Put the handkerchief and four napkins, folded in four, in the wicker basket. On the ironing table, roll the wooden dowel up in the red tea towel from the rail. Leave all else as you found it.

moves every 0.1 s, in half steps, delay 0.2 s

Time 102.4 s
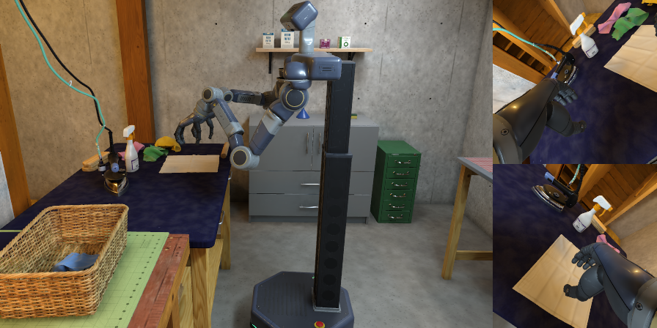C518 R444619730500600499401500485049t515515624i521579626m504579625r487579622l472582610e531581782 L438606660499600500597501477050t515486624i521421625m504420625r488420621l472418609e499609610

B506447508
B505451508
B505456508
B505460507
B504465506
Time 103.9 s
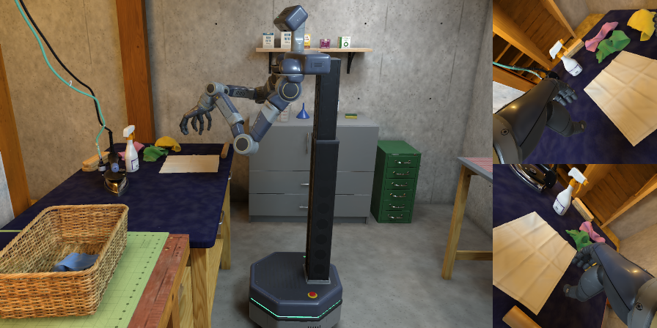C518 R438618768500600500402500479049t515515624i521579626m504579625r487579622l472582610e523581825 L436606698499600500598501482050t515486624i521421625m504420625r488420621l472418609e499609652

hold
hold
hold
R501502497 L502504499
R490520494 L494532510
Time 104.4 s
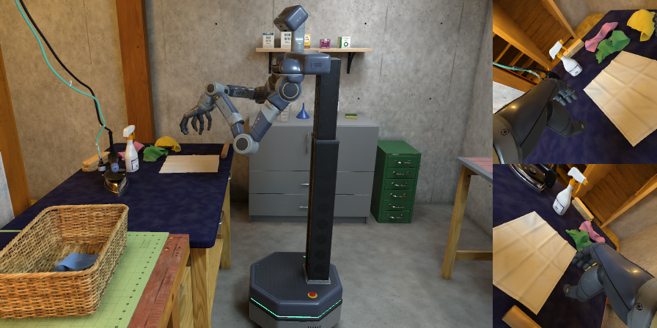C518 R438619769500600500402500479049t515515624i521579626m504579625r487579622l472582610e523581825 L436606699499600500598501482050t515486624i521421625m504420625r488420621l472418609e499609652

R478540491t500499500i500501500 L485562519500498500500
R475550490 L482572522
R475548490 L484570521500498500500
R478544491 L486566520
R480540492m500501500r500501500e481510485 L486562518500498500500
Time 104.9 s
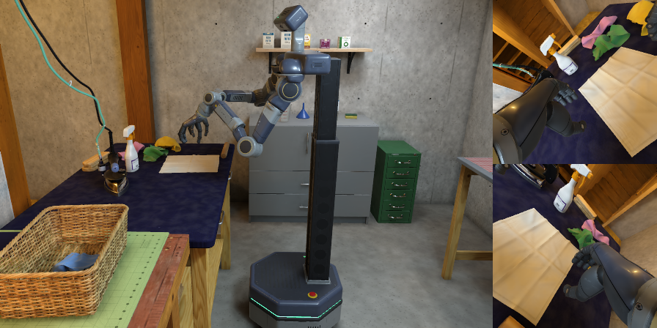C518 R433628767500600500402500479050t515514624i521580626m504579625r487579622l472582610e521584823 L432619703500600500599500483050t515486624i521421625m504420625r488420621l472418609e504612653

R480538492 L488560517
R481536494 L487554515
R485536492500500500500 L489550514502498499500
R488534493l500501500 L492546511t500501500i500499500m500499500r500499500l500499500
R488530495 L493542508500498500500
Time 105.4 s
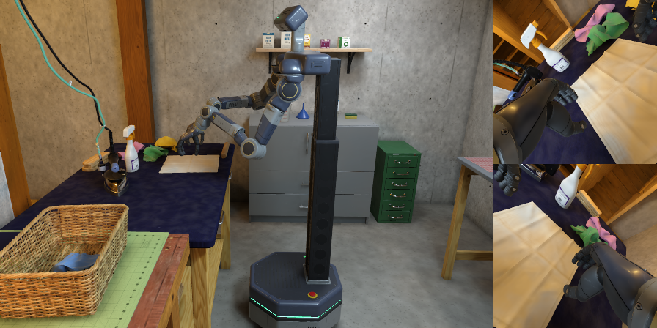C518 R427640765500600500402500479051t515514624i521580626m504580625r487580622l472582610e516589817 L428638709501600500599499485050t515486624i521421625m504420625r488420621l472418609e508615655

R492526497 L495536507
R496524497502498499500 L498530505500498500500
R498522496 L499526503
R501520497e497502495 L500524500
R504518498e498502496 L502522499
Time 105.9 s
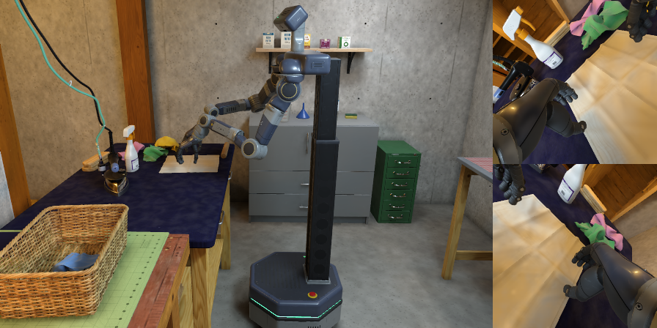C518 R424648765501600500402501478051t515514624i521580626m504580625r487580622l472583610e514592814 L426648711502600500599498486052t515486624i521420625m504420625r488419621l472417609e509616656

R502516499 L504518498
R502514499 L504516498
R502512499 L501514497
R502512499 L501512497
R501510497 L502508499
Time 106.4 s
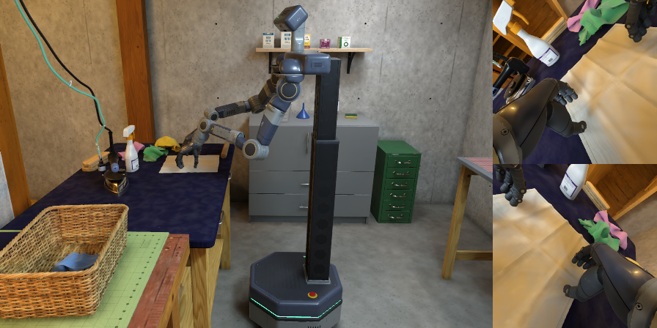C518 R424653765501600500402501479051t515514624i521580626m504580625r487580622l472583610e515593814 L426654711502600500599498486052t515486624i521420625m504420625r488419621l472417609e510616656

R503506496 L502504499
R504502498
hold
hold
hold
R501502497 L502502499
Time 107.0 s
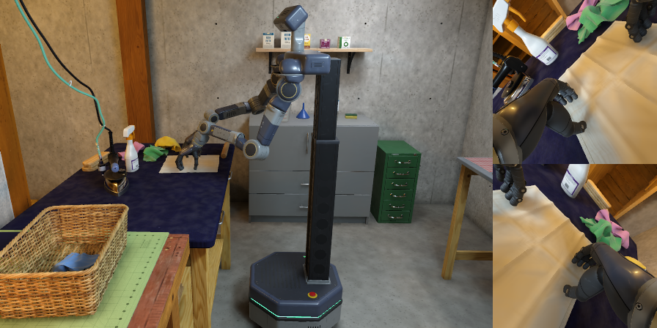C518 R424655765501600500402501478051t515514624i521580626m504580625r487580622l472583610e515594813 L426655711501600500599498486052t515486624i521420625m504420625r488419621l472417609e511616656

R501504497 L502504499
R502504499 L504504498
Ri500501500 L503506496
R502506499
hold
Lm499500500
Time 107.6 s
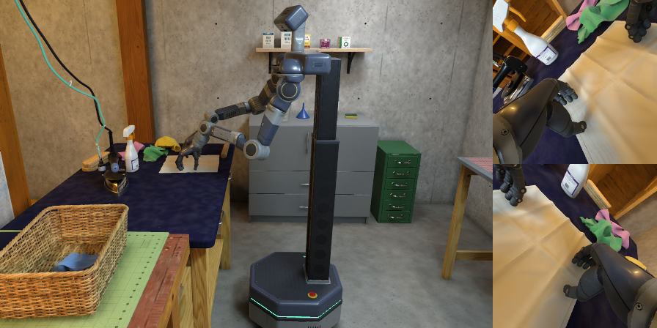C518 R424655765500600500402500478051t515514624i521580625m504580625r487580622l472583610e515594813 L426655711501600500599499486052t515486624i521420625m504420625r488419621l472417609e511617656

Rt500504500i500496500m500496500r500496500l500497500 Lt500496500i500504500m499504500r500504500l500504500
Rt500505500i500495500m500495500r500495500l500496500 Lt500495500i500505500m500505500r500505500
Rr500495500 Lt500495500l500504500
R504504500t500504500i500495500m500495500r500495500l500496500 Lt500495500i500505500m500505500r500505500l500504500
Rt500504500i500495500m500495500r500495500l500496500 Lt500496500i500505500m500504500r500505500l500505500
Ri500495500m500495500r500494500 Lt500496500i500505500m500504500r500505500l500505500
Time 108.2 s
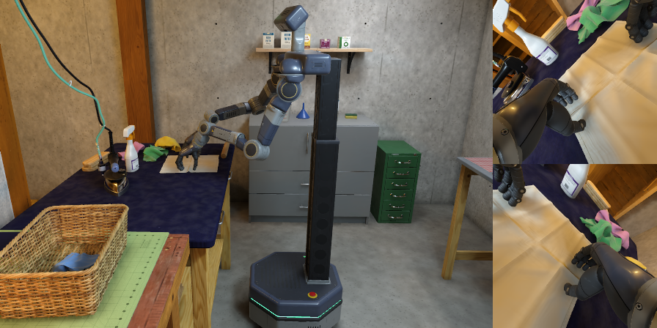C518 R424655764500600500402500478043t515518624i521576625m504575625r487575622l472579610e515594813 L426655711501600500599499486043t515482625i521423625m504424625r488424621l472421609e511617656

Rt500503500i500495500m500495500r500494500l500496500 Lt500496500i500505500m500504500r500505500l500505500
Rt500503500i500495500m500495500r500494500l500496500 Lt500496500i500505500m500504500r500504500l500505500
Rt500504500i500495500m500495500r500494500l500496500 Lt500495500i500505500m500504500r500505500l500505500
Rt500504500i500495500m500495500r500494500l500495500 Lt500495500i500505500m500504500r500504500l500505500
Rt500504500i500495500m500495500r500494500l500495500 Lt500495500i500504500m500504500r500504500l500505500
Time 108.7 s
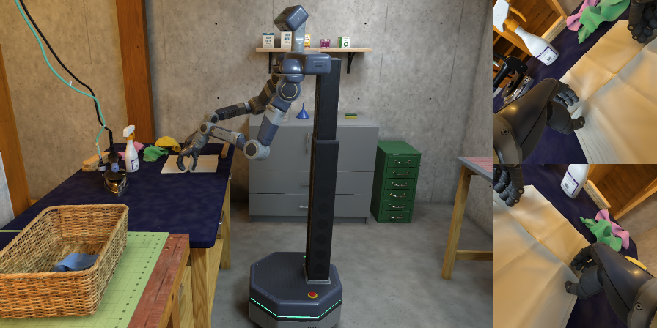C518 R424655764500600500402500478031t515523624i521570625m504567625r487566622l472573610e515594813 L426655711501600500599499486031t515476625i521430625m504431625r488431621l472429609e511617656

Rt500504500i500495500m500495500r500494500l500494500 Lt500495500i500504500m500504500r500504500l501506500
Rt500504500i500495500m500495500r500494500l501494500 Lt500495500i500504500m500504500r500504500l501506500
Rt500504500i500496500m500495500r500494500l501494500 Lt500495499i500504500m500504500r500504500l500506500
Rt500505500i500496500m500495500r500494500l500494500 Lt500494499i500504500m500504500r500504500l500505500
Rt500505500i500496500m500495500r500494500l500494500 Lt500495500i500504500m500504500r500504500l500505500
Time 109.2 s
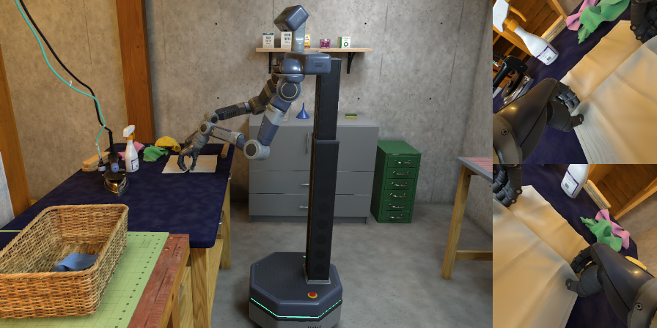C518 R424655764500600500402500478018t515528624i521562625m504560625r487557622l472565610e515594813 L426655711501600500599499486019t515470625i521436625m504437625r488438621l473438609e511617656

Rt500505500i500496500m500495500r500494500l500494500 Li500504500m500504500r500505500l500506500
Rt500505500i500496500m500495500r500494499l500494500 Lt500497500i500504500m500505500r500505500l500506500
Rt500505500i500496500m500495500l500494500 Lt500495500i500504500m500505500r500505500l500506500
Rt500505500i500496500m500495500l500494500 Lt500495500i500504500m500505500r500505500l500505500
Rt500506500i500496500m500495500l500494499 Lt500495500i500504500m500505500r500505500
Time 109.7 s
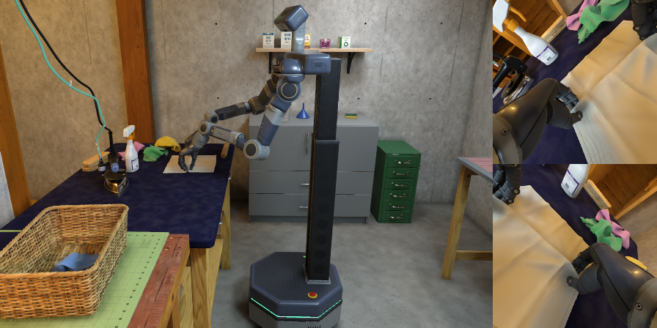C518 R424655764501600500402501478005t515534625i521556625m504553625r487548622l472555610e515594813 L426655711501600500599499486007t515464624i521442625m504443625r488445621l472447610e511617656

Rt500506500i500496500m500496500 Lt500495500i500505500m500505500r500505500
Rt500507500i500496500 Lt500494500i500505500m500505500r500505500
Rt500508499i500495499 L502506499t500493500i500505500m500505500
Rt500507498i500497499m500497499 Lt500497499i500507499
Rt501513496i500494498m501496498 Lt500494498i500504499m500502499
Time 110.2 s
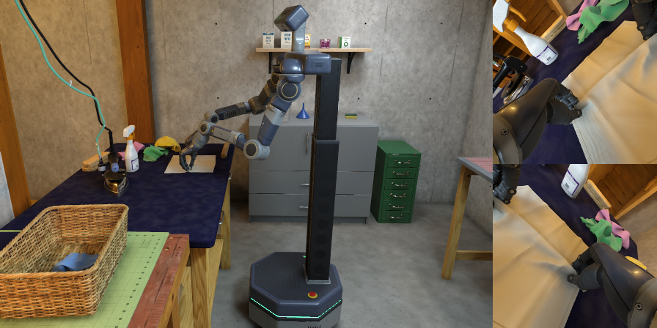C518 R424655764501600500402501478000t515537626i521552626m504548626r487547621l472549609e515594813 L426655711501600500599499486000t515460626i521446626m504449626r488452622l472451610e511616656

Rt501519493i499491497m501494497 Lt501485496i499509497m501506498
Rt501520493i499490496 Lt501479494i499511496m501506497
Lt502478493i498512496m501507497
Lt501478492i498513495
Rt501519493
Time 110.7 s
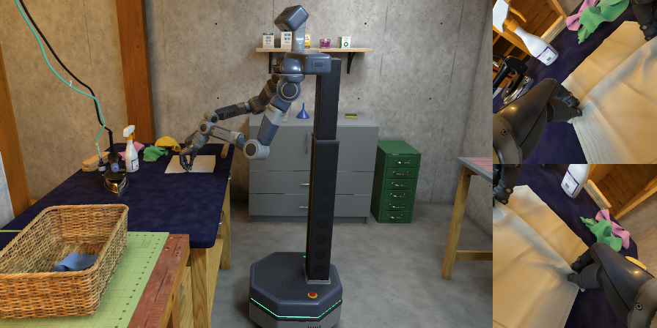C518 R424655764501600500402501478000t515539626i521551626m504548626r487547621l472549609e515594813 L426655711501600500599499486000t516459626i522447627m504451626r488453622l472451610e510616656

hold
hold
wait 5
R502498499 L504498498
R502488499 L504490498
R501480497 L502482499
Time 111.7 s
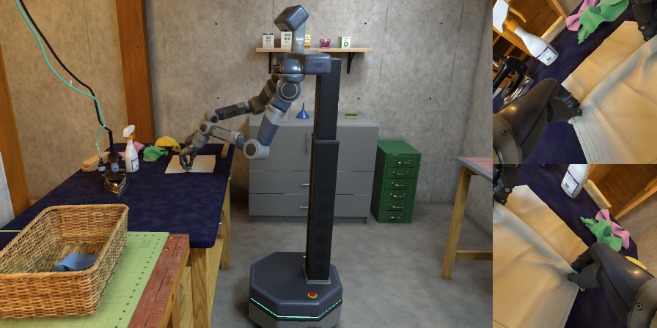C518 R424655764501600500402501478000t515539625i522552626m504548626r487547621l472549609e515594813 L426655711501600500599499486000t515460626i521448626m504451626r488453622l472451610e510616656

R503478496 L502476499
R503478496 L502476499
R503476496 L502478499
R503478496e494488505 L502480499
R501480497e494488505 L502482499
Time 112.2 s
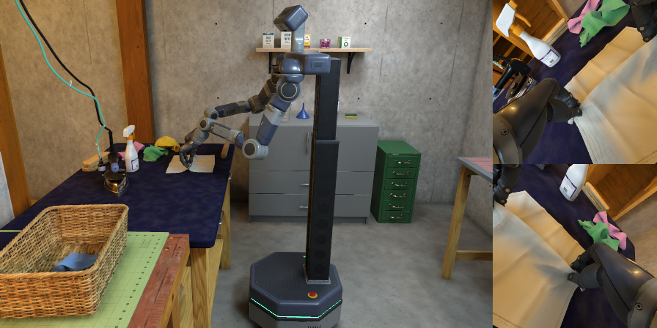C518 R424650764501600500402501478000t515540625i522552626m504548626r487547621l472549609e514592814 L426650711501600500599499486000t515460626i521448626m504451626r488453622l472451610e509616656

Re496494502 L502488499
L502494499
R504498498
hold
R502494499 L501496497
R501474497 L501474497e487494495
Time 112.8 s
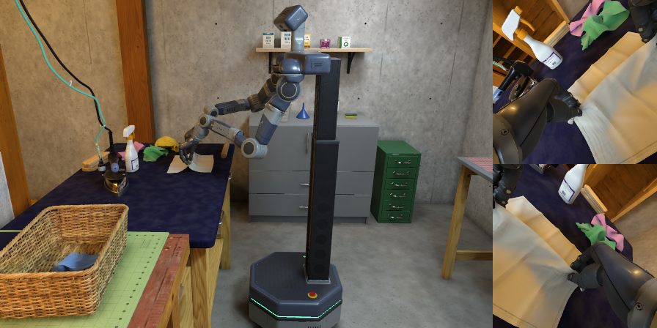C518 R424647764501600500402501478000t515540625i522552626m504548626r487547621l472549609e514591815 L426647711501600500599498486000t515460626i521448626m504451626r488453622l472451610e508615657

R500450496 L500450496e479488495
R501442493 L501442493
R499444489 L502446490
R500450487 L500450487
R497452486e481476503 L497454486
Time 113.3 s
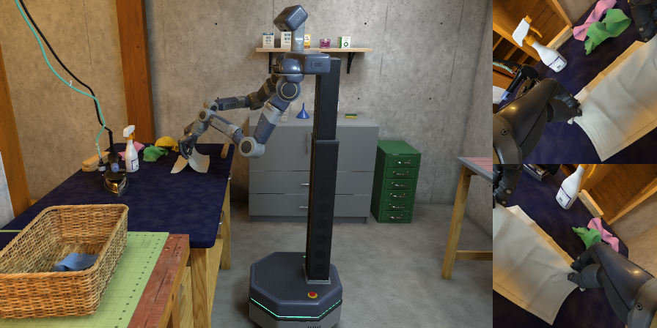C518 R424637763501600500402501478000t515540625i522552626m504548626r487547621l472549609e512586816 L426637710501600500599499486000t515460626i521448626m504451626r488453622l472451610e504613656

R497460484e480478501 L497460484
R497466484e481482498 L497466481
R496470478500502500500e479488493 L495470476
R491474469e473488486 L491474469500502500500
R487478455501502502500e462486477 L483476457
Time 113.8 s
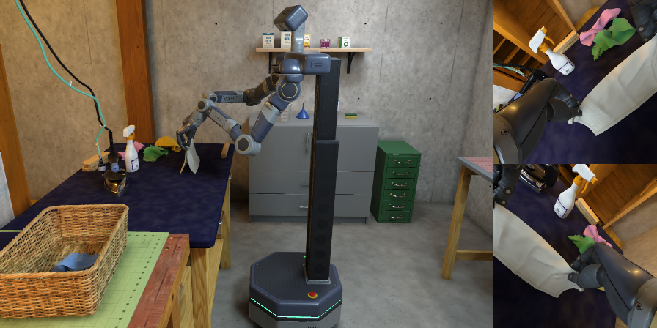C518 R423626759501600500402501479000t515540625i522552626m504548626r487547621l472549609e507581816 L424626706501600500599499486000t515460626i521448626m504451626r488453622l472451610e501611655

R483478448501504502500 L478478446500502500500
R479478439 L474482437500504500500
R476480434500502500500 L471482432
R475482432500502500500 L469480428501502502500
R475482432e452480448 L469482428501502502500
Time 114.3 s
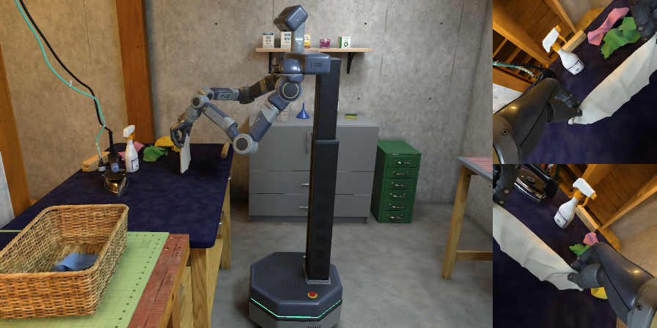C518 R418620747500600500402500481000t515540625i522552626m504548626r487547621l472549609e497578810 L419620694501600500599499484000t515460626i521448626m504451626r488453622l472451610e499609651

R476484434499504503500e455476449 L470486430501502502500
R478486437 L473486435
R482488446 L476488443500502500500
R485490456500502500500 L481490453498504501500
R489494470500504500500 L489494468
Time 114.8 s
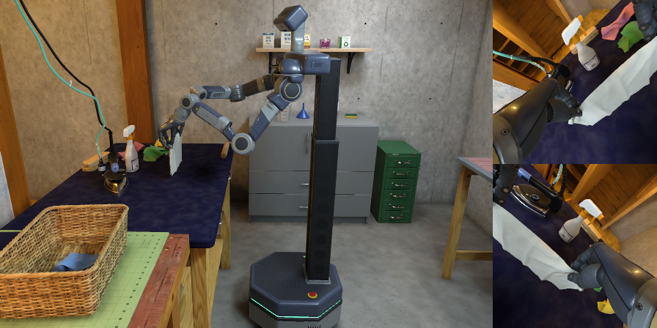C518 R410616727500600500401500483000t515540625i522552626m504548626r487547621l472549609e483573793 L409616673501600501598500482000t515460626i521448626m504451626r488453622l472451610e496605643

R495496480 L492494479501502502500
R498500492 L497498490
R502504499 L502506499
R504510503 L503510501
R504514503 L503512501
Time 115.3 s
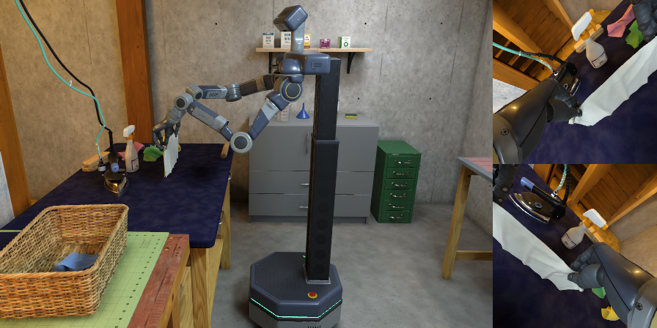C518 R407615720500600500401500485000t516540625i522552626m504548626r487547621l472549609e481572788 L406615666500600501598500480000t515460626i521448626m504451626r488453622l472451610e495604641

R505516502500502504500 L505516502499500503500
R509516500499500507500 L509518500499500507500
R515518499500500509500 L515518499500500509500
R521520501502500508500 L521518501500500509500
R524524499501500506500e512516510 L524522499499500507500
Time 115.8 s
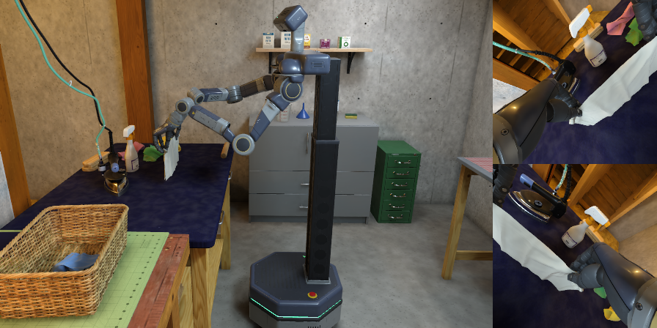C518 R408620720497600500401497486000t516540625i522552626m504548626r487547621l472549609e483576789 L407620667497600500598503480000t515460626i521448626m504451626r488453622l472451610e500608642

R524524499499500507500e512516512 L524524499501500506500
R527526500500500509500e517522512 L524526499502500508500
R528528502501500511500e519526511 L529528499501500511500
R533532499501500511500e521530512 L533532499499500512500
R538534499501500511500e523532511 L538534499499500512500
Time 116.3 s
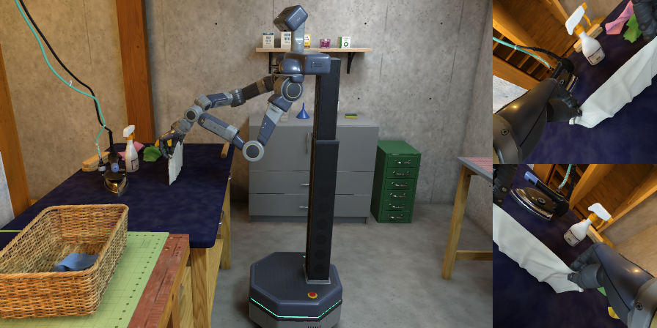C518 R414627720489599500402489486000t516540625i522552626m504548626r487547621l472549609e487582793 L413627666489599501597511480000t515460626i521448626m504451626r488453622l472451610e512616643

R540534500501500511500e527532509 L539534498501500511500
R540536500501500511500e529534510 L540536500500500509500
R542536499501500511500e530534507 L542536499500500509500
R542534499501500511500 L542534499501500511500
R540530500501500511500 L541530498501500511500
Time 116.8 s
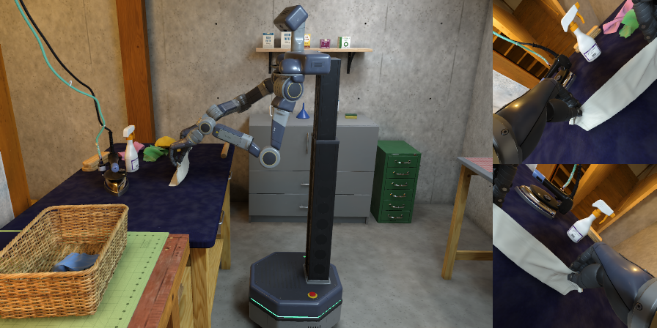C518 R424637720478598501403478485000t515540625i522552626m504548626r487547621l472549609e495591796 L423637666479598501596521480000t515460626i521448626m504451626r488453622l472451610e531623648

R540528500500500509500 L541526498499500512500
R539524498501500511500 L539524498499500512500
R538522499499500512500 L539524498501500511500
R538522499499500512500e529522506 L538522499501500511500
R539522498501500511500e526518503 L538520499499500512500
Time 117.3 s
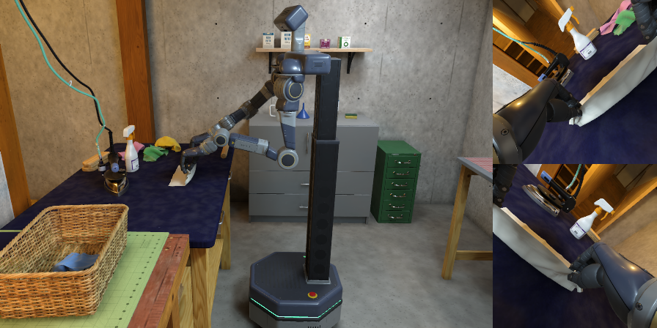C518 R435644720468595501406468485000t516540625i522552626m504548626r487547621l472549609e505600797 L433645666468595501593531480000t515460626i521448626m504451626r488453622l472451610e550624657

R538520499501500511500e528518502 L538520499501500511500
R538518499501500511500e528518502 L538520499502500513500
R539518498501500511500e525516501 L537518498500500513500
R538516499502500513500e523512502 L538516499499500512500
R538514499500500513500e521510501 L538514499501500511500
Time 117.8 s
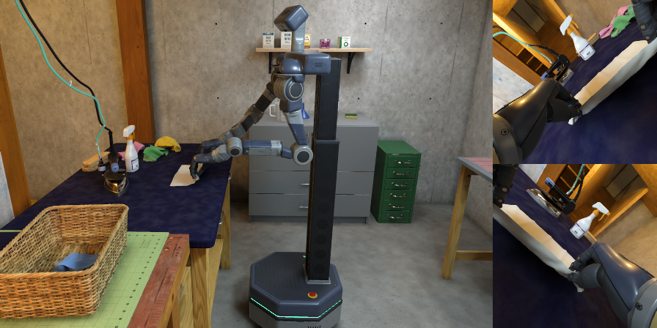C518 R445650720458591501410459485000t515539625i522552626m504548626r487547621l472549609e513605798 L443650666458591502589542480000t515460626i521448626m504452626r488453622l472451610e565621666

R535514498501500511500 L537514498501500511500e540484509
R521508498 L523508497
hold
hold
hold
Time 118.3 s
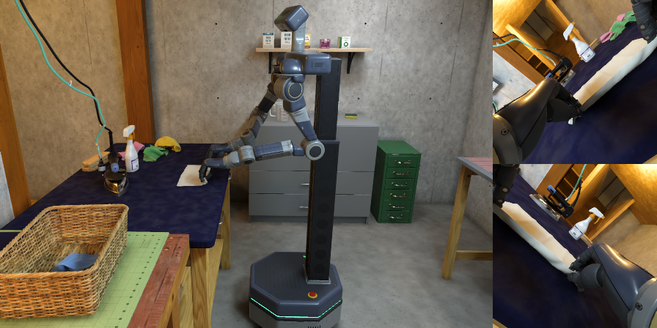C518 R452653719450587502414451485000t515539625i522552626m504548626r487547621l472549609e517607798 L451653665450587502585549480000t515460626i521448626m504452626r488453622l472451610e574617668

R501498502498500501500
R503498501
L503498501
hold
hold
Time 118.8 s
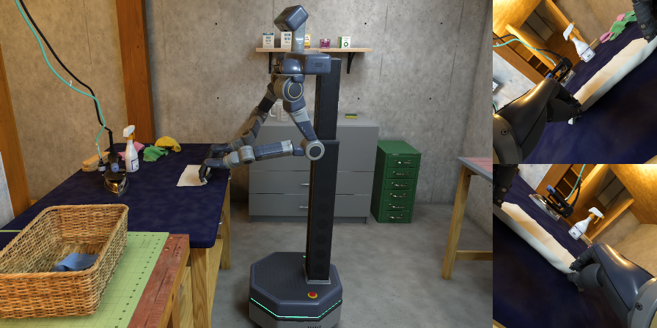C518 R452653719450587501414451485000t515539625i522552626m504548626r487547621l472549609e517607799 L450653665451587502585549480000t515460626i521448626m504452626r488453622l472451610e574617668

Ri499490496l500501500
Rt501511496i499496498m500500498r500505501l499505501 Lt501486495i499506498m500500498r499495501l500496500
Rt500499498i499506499m500510499r500509500l499510501 Lt500500498i500495500m499491499r499488501l499490501
Rt499490499i499512500m500518501r500514500l500516501 Lt500510498i500486500m500484500r500484501l499483501
Rt499487500i500513500m500516500r500516500 Lt500511498i500484500m500484500r501489499l500488500
Rr500511500l500507499 Lt500511499i500485499m500490500r501491499
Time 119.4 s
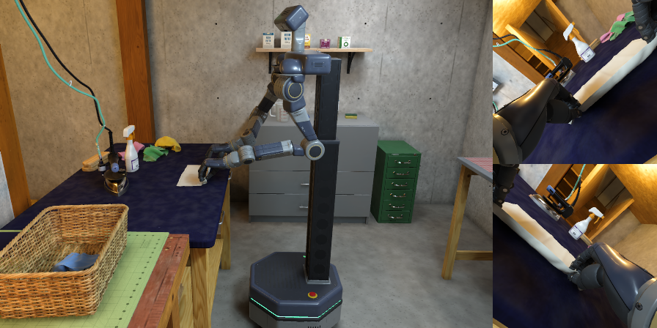C518 R452653719450587501414451485000t515540624i521555625m504553625r487553621l471555610e517607799 L450653666451587502585549480000t515461625i521447626m504447625r487446622l471444610e574617668

Rt500495500i500504500m500502499l501505499 Lt500505500i500495499m500497500l501496499
Li500501499
L504498500i500502499m500499500
R507498501 L509498500i500501500
R514498502t500498500m500501500r500501500l500501500 L513498498t500501500r500499500l500499500
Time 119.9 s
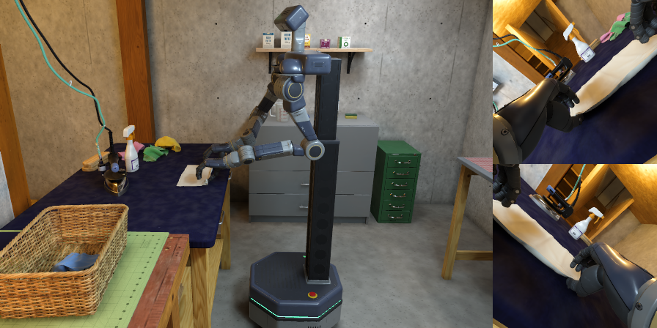C518 R452653719450587501414451485022t515529624i521566626m504565625r487566621l472568609e517607799 L451653666451587502585549480023t515472624i521434625m504435625r488434622l472432609e574617668

R521496501t500499500 L521498497
R528496502t500499500i500501500 L527496496i500499500r500499500l500498500
R530494503m500501500 L529494495
R529492504t500497500i500503500m500503500r500503500l500503500 L529492495t500503500i500497500m500497500r500497500l501497500
R524488504 L524488495
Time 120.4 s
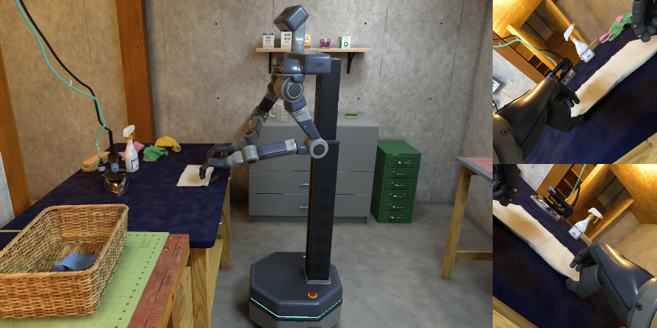C518 R458652720450587501414451485024t515527624i521567626m504566625r487567621l472569609e518607800 L456652665450587502585549480024t515473624i521433625m504433625r488433622l472431609e579615668

R521482505t500496500i500504500m500504500r500504500l500504500 L521482492t500504500i500497500m500496500r500496500l500497500
R521474507t500496500i500503500m500503500r500503500l500503500 L520474490t500504500i500497500m500497500r500496500l500497500
R521466510t500496500i500504500m500504500r500504500l500504500 L521466492i500497500m500497500l500496500
R519460511t500496500i500504500m500504500r500504500l500504500 L521460488t500504500i500496500m500496500r500496500l500496500
R518458509 L519460488
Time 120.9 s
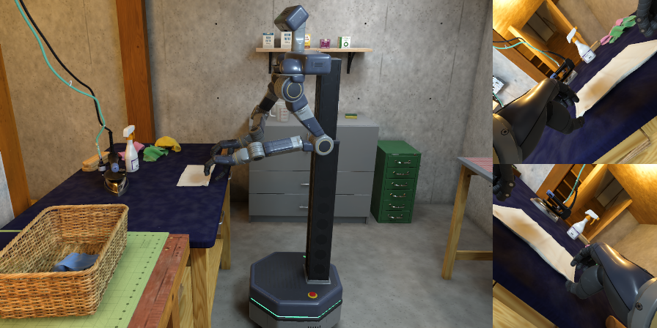C518 R464646722450587501414451485035t515522624i521572626m504572625r487572621l472574609e519605803 L462646663450587502585549480034t515478624i521429626m504429625r488428622l473426609e584612670

R512474505 L512474492
R505492502
hold
hold
hold
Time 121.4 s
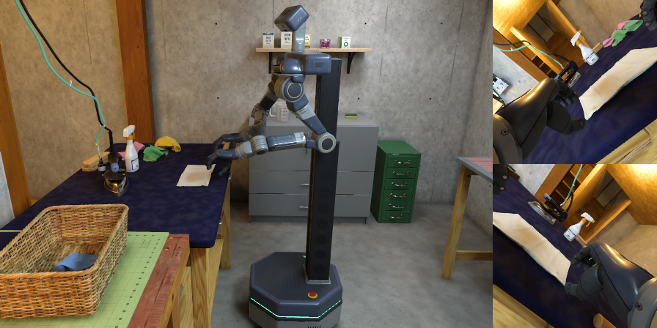C518 R466641723450587501414451485040t514520624i521575626m504575625r487575621l472577609e519603805 L464641661451587502585549480040t515480624i521426626m504426625r488425622l472424609e586610671

L503498501
R497498499501492497500t501499500m500501500r500501500l500501500 L487498502499508498500t500501500i500499500m500499500r500499500l500499500
R491496500505480491500 L459496502496520493500
R486494498505470488500t500498500i500501500m500501500r500502500l500502500 L439496503494530487500t500502500i500498500m500499500l500498500
R484496495505466487500m500501500 L437496504493532486500m500499500r500499500
R484496495505466487500t500498500i500502500m500502500l500502500 L441496507496532487500t500502500i500498500m500498500r500498500l500498500
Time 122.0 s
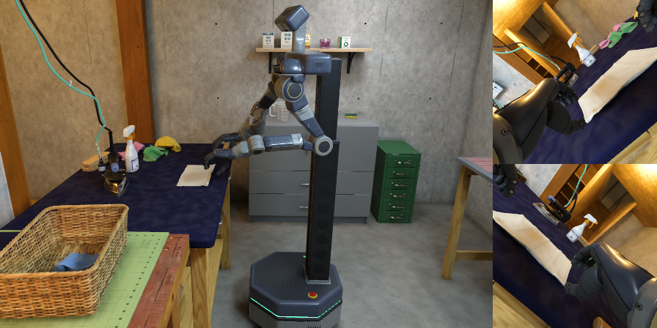C518 R465640723454589498414455475041t515519624i521575626m504575625r487576621l472577609e516597810 L458640662454589505584545470041t515481624i521425626m504425625r488424622l472423609e573618666

R488496493505466487500m500501500e457428526 L446496509496532487500
R490496489505466487500t500498500i500502500m500502500r500502500l500502500 L450494511494532487500t500502500i500498500r500498500l500498500
R488496488505468487500m500501500 L453496512494532487500i500499500m500499500
R487496487506468486500t500498500i500502500m500502500 L456496515496532487500t500502500i500498500m500499500l500498500
R488498486506466486500 L459496516496530487500i500499500m500499500r500499500
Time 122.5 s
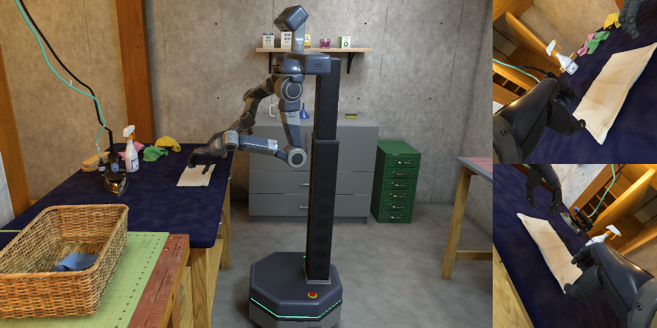C518 R461640721468594490422468446046t515517624i521577626m504577625r487578621l472580609e504578816 L442640664469594512576532443046t515484624i521423626m504423625r488422622l472420609e544625657

R488498484505468487500t500498500i500502500m500502500r500502500l500502500 L464498518494530487500t500502500i500498500m500498500r500498500l500498500
R488498484505468487500m500501500 L469498519494532487500
R488498481505466487500t500498500i500502500m500501500 L474496520494532487500m500498500r500498500
R489498478505466487500m500501500 L478496520494532487500i500499500
R489498474505468488500 L483500524495532489500
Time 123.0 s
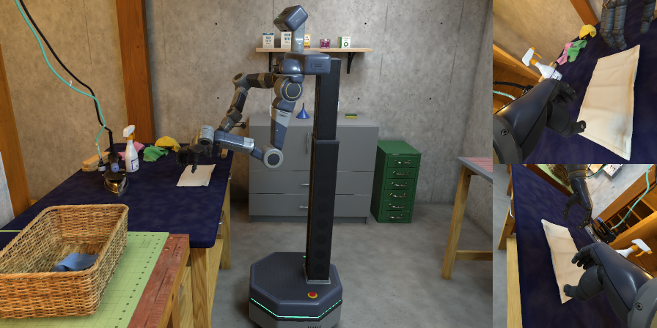C518 R457640716485598488440481422050t515514624i521579626m504580625r487580621l472582609e489553809 L432640669486598513558519420050t514486624i521421626m504421625r488420622l472418610e520620650

R489502468507470492500 L486504531493532495500
R489508459509470496500 L490508543490532498500
R489512450508468498500 L491512554490532498500
R490516443508468498500 L493516559490532498500
R490518443508470498500e480492396 L495518558491534500500
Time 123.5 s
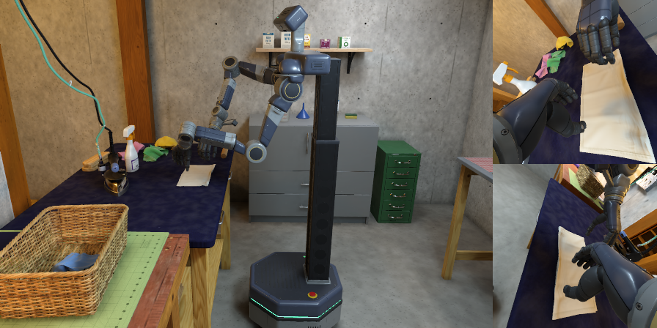C518 R454641707496600492466491407052t515513624i521580626m504580625r487580621l472582609e477535783 L428641678497600508531508405051t514486624i521420626m504420625r488419622l472418610e506614649

R493518450508470498500e487512424 L495518549493534499500
R498520463510470497500e490526444 L499518538492532497500
R498520479508476498500e494526461 L502518526493524499500
R500518491e496524482 L501516515496512500500
R503516496e496524502 L502514508
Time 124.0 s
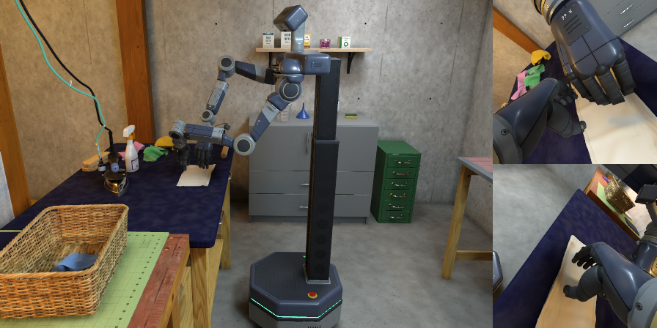C518 R451647694500600500494500400052t515513624i521580626m504580625r487580621l472582609e473537763 L426647691500600500500500400051t514486624i521420626m504420625r488419622l472418610e496607653

R503514496e496526506 L502514504
R504514498e497522504 L504516503
R503514496e497522499 L504516503
R501516497e498522501 L504514503
R502516499e498526505 L504514503
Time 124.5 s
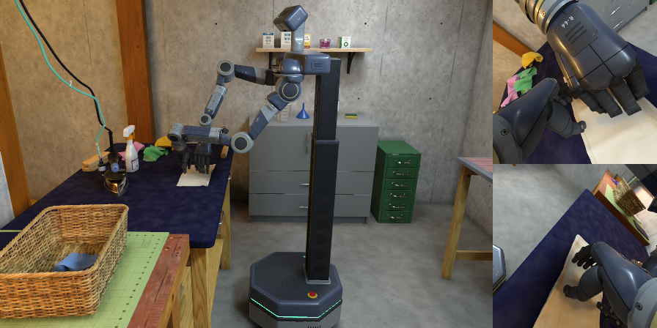C518 R451651693500600500497500400052t515513624i521580626m504580625r487580621l472582609e473541763 L426651693500600498497498400051t514486624i521420626m504420625r488419622l472418610e496607654

R503512501 L503512501
hold
hold
hold
hold
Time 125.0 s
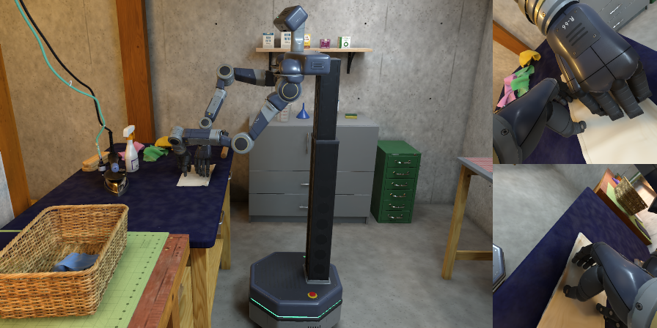C518 R451655692500600500497500400052t515513624i521580626m504580625r487580621l472582609e473546764 L426655693500600498497498400051t514486624i521420626m504420625r488419622l472418610e496607654

hold
R502498504
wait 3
R503502501 L503502501
R503504501 L503504501
R500504500e499514503 L503504501
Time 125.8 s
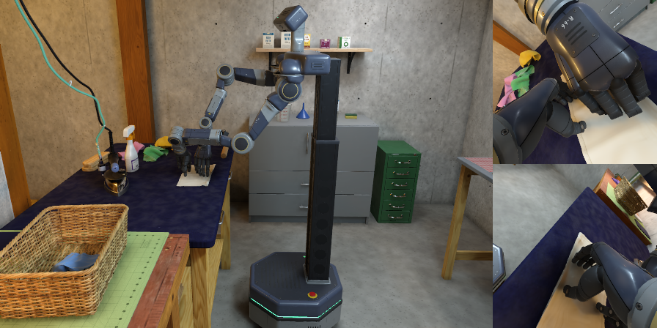C518 R451655693500600500497500400052t515513624i521580626m504580625r487580621l472582609e473546764 L426655693500600498497498400051t514486624i521420626m504420625r488419622l472418610e496607654

R500504500e500516509 L503504501
hold
hold
R503504501 L502504499
Rt500505500i500495500m500495500r500495500l500494500 Lt501495500i500505500m500505500r500505500l500504500
